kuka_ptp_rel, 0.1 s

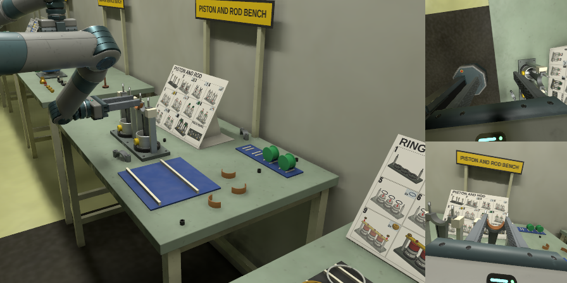R joints 91 -12 -134 100 10 -109 -44, 671 107 216, 100 -1 0, -1 -100 0, 51. L joints 93 65 -73 117 100 -107 145, 501 380 329, 0 0 -100, 100 3 0, 100. Torso joints 801. Base. Camera 170 -1161 604, 52 76 -38, 83 -56 1

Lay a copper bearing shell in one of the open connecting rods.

R: PTP_REL {A1 -0.26, A2 0.51, A3 0.40, A4 -0.70, A5 -0.67, A6 0.80, A7 -0.71}
R: GRIP(41.0)
L: PTP_REL {A1 0.08, A2 -0.05, A3 0.03, A4 -0.06, A5 0.07, A6 -0.09, A7 0.02}
SET_torso({t1 -0.9})
